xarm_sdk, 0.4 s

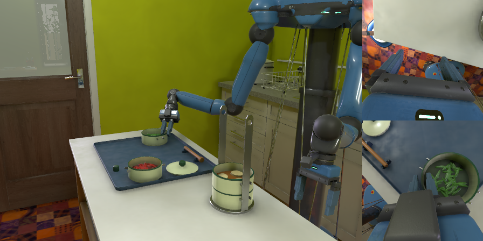R 378 -547 58, 62 31 -72, 44 -90 0, 21. L 570 245 61, 16 -1 -99, -32 -95 -4, 94. Base. Camera 1426 502 533, -72 -65 -27, -67 74 0
right.set_servo_cartesian([378.4, -547.0, 58.0, -179.6, -43.8, 26.1])
right.set_gripper_position(189)
left.set_servo_cartesian([570.1, 245.1, 60.9, -177.6, -9.1, -19.0])
left.set_gripper_position(850)
base.move(0.0, 0.0, 0.0)

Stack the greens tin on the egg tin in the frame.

right.set_servo_cartesian([378.4, -547.1, 58.1, -179.7, -43.8, 25.6])
right.set_gripper_position(0)
left.set_servo_cartesian([570.0, 245.3, 60.9, -177.6, -9.2, -19.0])
base.move(-0.1, -0.2, 0.0)
